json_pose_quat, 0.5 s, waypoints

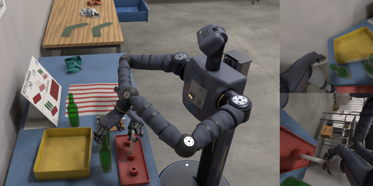R 485 -18 155, 65 50 -58, -62 78 -3, 9, tips 15 40 124, 24 66 125, 6 64 124, -10 43 56, -22 42 51. L 611 -3 253, 0 0 -100, -100 0 0, 96, tips 15 12 123, 21 -106 124, 4 -106 125, -13 -107 122, -28 -104 102. Base. Camera 950 889 1163, -40 -71 -58, -88 47 2
{"right": {"position": [0.485, -0.018, 0.155], "rotation": [0.439, -0.300, 0.835, 0.141], "gripper": 0.009, "thumb": [0.015, 0.040, 0.124], "index": [0.024, 0.066, 0.125], "middle": [0.006, 0.064, 0.124], "ring": [-0.010, 0.043, 0.056], "little": [-0.022, 0.042, 0.051]}, "left": {"position": [0.611, -0.003, 0.253], "rotation": [0.000, 0.707, -0.707, -0.001], "gripper": 0.096, "thumb": [0.015, 0.012, 0.123], "index": [0.021, -0.106, 0.124], "middle": [0.004, -0.106, 0.125], "ring": [-0.013, -0.107, 0.122], "little": [-0.028, -0.104, 0.102]}, "base": [0.000, 0.000, 0.000]}

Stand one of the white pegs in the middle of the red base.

{"right": {"position": [0.485, -0.017, 0.130], "gripper": 0.000, "thumb": [0.016, 0.048, 0.122], "index": [0.023, 0.061, 0.124], "middle": [0.006, 0.061, 0.123], "ring": [-0.011, 0.043, 0.056]}, "left": {"position": [0.611, -0.003, 0.252]}}
